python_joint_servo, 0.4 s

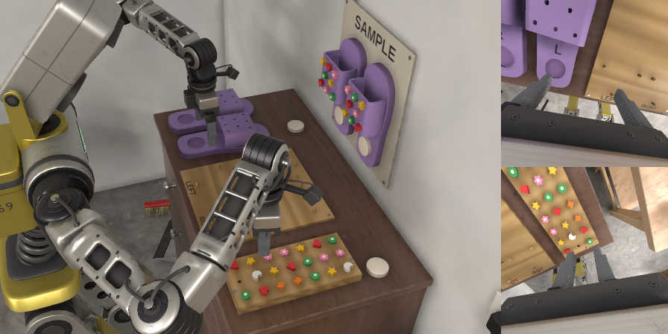R joints 98 71 -70 107 101 -115 56, 376 -350 151, 0 0 -100, -30 -95 0, 30. L joints 120 32 -110 105 -66 81 -115, 411 108 91, 0 0 -100, -3 -100 0, 104. Torso joints 431. Base. Camera 100 -985 920, 28 71 -65, 93 -37 0
right.servo_j([1.709, 1.240, -1.227, 1.864, 1.770, -2.009, 0.981])
right.gripper.move(0.030)
left.servo_j([2.096, 0.560, -1.923, 1.836, -1.159, 1.406, -2.012])
left.gripper.move(0.104)
torso.move(0.431)
base.move(0.000, 0.000, 0.000)

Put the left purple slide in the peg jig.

right.servo_j([1.708, 1.241, -1.227, 1.864, 1.769, -2.009, 0.979])
left.servo_j([2.024, 0.721, -2.040, 1.914, -1.300, 1.313, -2.120])
